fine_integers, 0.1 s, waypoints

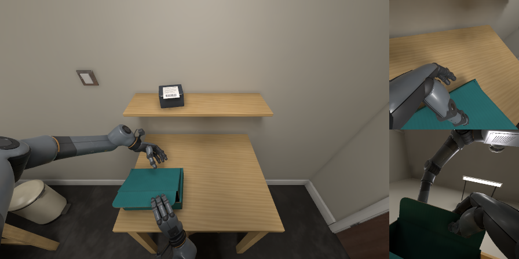R 364 147 941, 85 51 14, -16 0 99, 0, tips 17 40 124, 24 58 125, 6 54 125, -13 53 121. L 561 173 920, -56 -54 -63, -81 22 54, 83, tips 17 3 123, 28 -96 125, 6 -96 125, -17 -96 121. Base. Head 0 42. Camera 133 0 1521, 74 0 -67, 0 -100 0
36442,14679,94054,7588,14759,16243,0,1731,4034,12363,2448,5812,12508,560,5426,12471,-1313,5318,12063,56060,17313,91967,15594,-16241,-10,8275,1667,315,12336,2807,-9595,12497,560,-9625,12470,-1702,-9632,12105,0,0,0,2,7335

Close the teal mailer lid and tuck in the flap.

36486,14806,93952,7700,14836,16221,0,1651,4451,12247,2341,5129,12285,560,5047,12285,-1300,5201,12138,56068,16230,90533,15630,-16193,-88,8381,1655,308,12334,2776,-9617,12493,560,-9622,12460,-1677,-9652,12103,-4,0,1,-16,7333
